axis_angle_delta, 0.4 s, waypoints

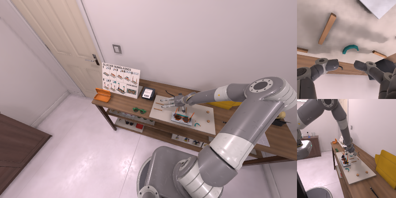R 643 119 53, 39 40 -83, -54 83 15, 33, tips 0 -30 158, 30 124 157, 0 27 160, -30 124 157. Base. Camera 11 180 869, 58 18 -80, 30 -96 0

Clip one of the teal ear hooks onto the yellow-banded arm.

position: 0.1 0.1 -2.8; rotation: 0.49 -0.87 0.02 2.1; gripper: 2.0; thumb: 0.0 0.6 0.0; index: 0.0 0.0 0.0; middle: 0.0 -1.0 0.0; ring: 0.0 0.0 0.0
base: 0.0 0.0 0.0
